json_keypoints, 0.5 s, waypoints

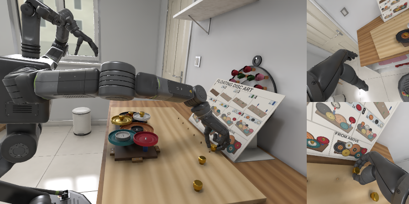R 666 -484 38, 0 1 -100, 73 -68 0, 19, tips 15 29 124, 24 63 126, 6 64 125, -10 40 60, -20 39 54. L 281 248 348, 0 0 -100, -100 0 0, 96, tips 15 12 123, 21 -106 124, 4 -106 125, -13 -107 122, -28 -104 102. Base. Camera 158 -883 372, 46 84 -27, 89 -46 7
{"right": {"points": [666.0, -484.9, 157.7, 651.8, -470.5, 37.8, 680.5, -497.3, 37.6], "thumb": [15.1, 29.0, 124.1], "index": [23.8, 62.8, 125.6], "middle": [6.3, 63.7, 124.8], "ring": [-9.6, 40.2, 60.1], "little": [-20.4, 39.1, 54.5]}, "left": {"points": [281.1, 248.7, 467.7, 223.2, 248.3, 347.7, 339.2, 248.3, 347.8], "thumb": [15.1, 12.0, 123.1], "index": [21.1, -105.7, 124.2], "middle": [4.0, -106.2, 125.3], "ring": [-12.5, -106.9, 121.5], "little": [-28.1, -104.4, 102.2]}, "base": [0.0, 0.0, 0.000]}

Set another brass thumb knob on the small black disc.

{"right": {"points": [665.0, -484.6, 178.1, 656.2, -475.1, 58.2, 674.1, -491.9, 58.1], "thumb": [16.1, 42.1, 121.1], "index": [22.6, 56.2, 123.8], "middle": [6.2, 59.9, 123.4], "ring": [-9.5, 41.2, 56.7], "little": [-20.8, 40.2, 52.3]}, "left": {"points": [280.9, 248.8, 467.8, 223.1, 248.2, 347.7, 339.1, 248.2, 347.9]}}
